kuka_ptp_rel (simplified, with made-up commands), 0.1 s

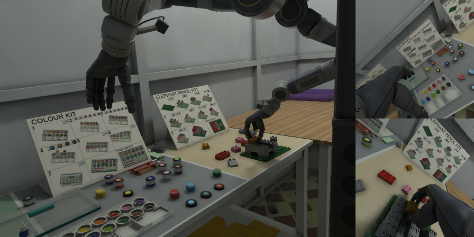R joints -5 -50 7 116 -13 -32 30, 239 -258 67, 1 0 -100, 95 -32 1, 26, tips 16 27 124, 24 68 125, 6 68 125, -10 43 56, -22 42 51. L joints -2 102 102 113 -68 -98 -129, 363 400 330, 0 0 -100, -95 30 0, 96, tips 15 12 123, 21 -106 124, 4 -106 125, -13 -107 122, -28 -104 102. Torso joints 732. Base. Camera -95 856 422, 53 -82 -21, -85 -52 -9

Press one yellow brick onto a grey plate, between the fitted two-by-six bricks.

R: GRIP(10.7)
